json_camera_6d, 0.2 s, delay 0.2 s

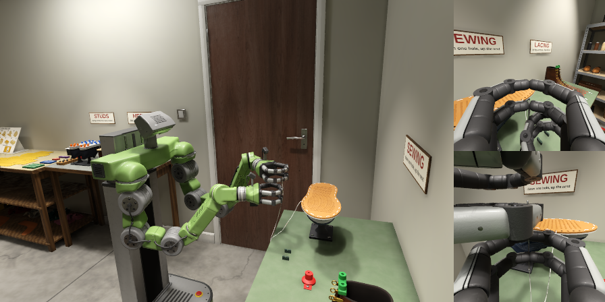R 225 168 1104, 99 -3 -10, -9 25 -96, 0, tips 18 -7 131, 18 5 131, -18 6 130, -18 -6 130. L 220 97 1082, 46 19 -86, -88 16 -44, 0, tips 19 5 133, 18 -6 133, -18 -8 131, -18 8 131. Base. Camera 1444, -5 -97 -24
{"right": {"position": [0.225, 0.168, 1.104], "rotation": [-0.053, -0.968, -0.244, -0.090, 0.248, -0.965], "gripper": 0.000, "thumb": [0.018, -0.007, 0.131], "index": [0.018, 0.005, 0.131], "middle": [-0.018, 0.006, 0.130], "ring": [-0.018, -0.006, 0.130]}, "left": {"position": [0.220, 0.097, 1.082], "rotation": [-0.050, -0.968, -0.244, -0.884, 0.156, -0.440], "gripper": 0.000, "thumb": [0.019, 0.005, 0.133], "index": [0.018, -0.006, 0.133], "middle": [-0.018, -0.008, 0.131], "ring": [-0.018, 0.008, 0.131]}, "base": [0.000, 0.000, 0.000]}

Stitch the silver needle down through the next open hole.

{"right": {"position": [0.225, 0.168, 1.104], "rotation": [-0.055, -0.969, -0.242, -0.090, 0.246, -0.965], "gripper": 0.000, "thumb": [0.018, -0.008, 0.131], "index": [0.018, 0.006, 0.131], "middle": [-0.018, 0.007, 0.130], "ring": [-0.018, -0.007, 0.130]}, "left": {"position": [0.219, 0.097, 1.083], "rotation": [-0.050, -0.969, -0.244, -0.884, 0.156, -0.440], "gripper": 0.000, "thumb": [0.019, 0.000, 0.129], "index": [0.018, 0.002, 0.127], "middle": [-0.018, -0.001, 0.128], "ring": [-0.018, 0.001, 0.128]}, "base": [0.000, 0.000, 0.000]}
